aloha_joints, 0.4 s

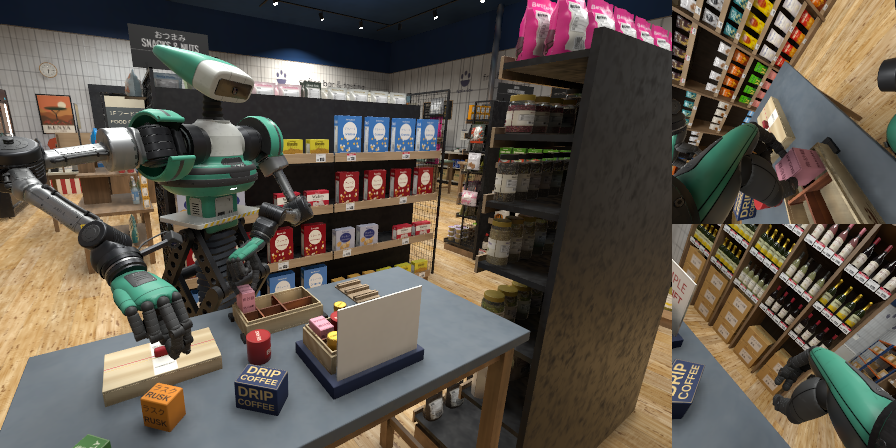R joints 107 103 -127 104 41 -18 47, 456 -532 190, 36 -5 -93, 92 -17 36, 11, tips 15 34 124, 24 60 125, 7 60 125, -10 40 66, -21 39 60. L joints 29 9 -66 104 48 -67 -56, 272 -182 103, 29 -19 -94, 50 87 -2, 18, tips 15 -24 124, 15 -69 125, 6 -45 62, -10 -43 56, -22 -42 51. Torso joints 391. Base. Camera 892 -828 518, -45 85 -26, 88 47 1
[0.511, 0.154, -1.149, 1.807, 0.843, -1.172, -0.982, 0.19, 0.015, -0.024, 0.124, 0.015, -0.069, 0.125, 0.006, -0.045, 0.062, -0.010, -0.043, 0.056, -0.022, -0.042, 0.051, 1.874, 1.799, -2.214, 1.818, 0.709, -0.308, 0.822, 0.12, 0.015, 0.034, 0.124, 0.024, 0.060, 0.125, 0.007, 0.060, 0.125, -0.010, 0.040, 0.066, -0.021, 0.039, 0.060, 0.391, 0.000, 0.000, 0.000]

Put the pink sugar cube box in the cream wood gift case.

[0.481, 0.160, -1.173, 1.735, 0.837, -1.095, -1.038, 0.03, 0.017, -0.047, 0.118, 0.018, -0.046, 0.118, 0.006, -0.044, 0.063, -0.010, -0.043, 0.056, -0.021, -0.042, 0.051, 1.875, 1.800, -2.214, 1.819, 0.708, -0.308, 0.823, 0.12, 0.015, 0.034, 0.124, 0.024, 0.060, 0.125, 0.007, 0.060, 0.125, -0.010, 0.040, 0.065, -0.021, 0.039, 0.060, 0.391, 0.000, 0.000, 0.000]
